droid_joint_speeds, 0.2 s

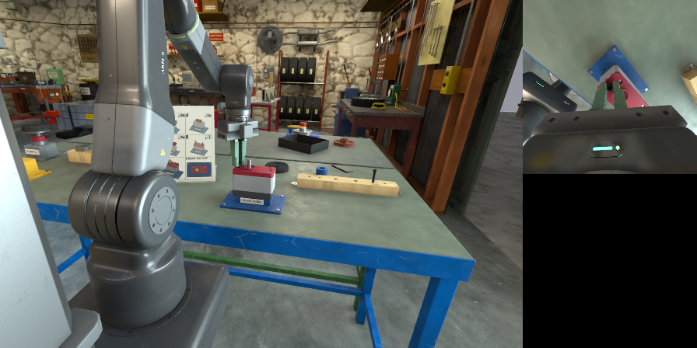R joints 2 20 102 1 57 126, 437 -76 129, 0 1 -100, 79 -61 0, 11. Torso joints 449. Base. Camera -264 -262 367, 92 15 -36, 17 -98 2

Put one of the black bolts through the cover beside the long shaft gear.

[-0.01, 0.00, 0.01, 0.00, 0.00, 2.09, 1.00, 0.000, 0.000, 0.000, 0.00]
